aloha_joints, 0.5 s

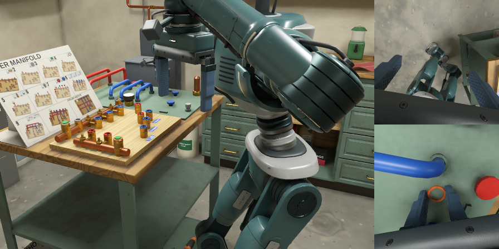R joints 75 96 -100 68 102 -67 -24, 266 -697 881, 0 0 -100, -11 -99 0, 29. L joints 128 78 -87 128 -56 115 -86, 270 309 1186, 0 1 -100, 58 -82 0, 110. Torso joints 428. Base. Camera 340 953 1399, -11 -92 -39, -99 12 0
[2.232, 1.356, -1.513, 2.242, -0.986, 2.012, -1.505, 1.00, 1.300, 1.676, -1.753, 1.187, 1.781, -1.163, -0.427, 0.26, 0.428, 0.000, 0.000, 0.000]

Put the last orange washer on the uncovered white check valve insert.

[2.232, 1.356, -1.513, 2.242, -0.986, 2.013, -1.506, 1.00, 1.344, 1.730, -1.617, 1.281, 1.690, -1.321, -0.366, 0.23, 0.428, 0.000, 0.000, 0.000]
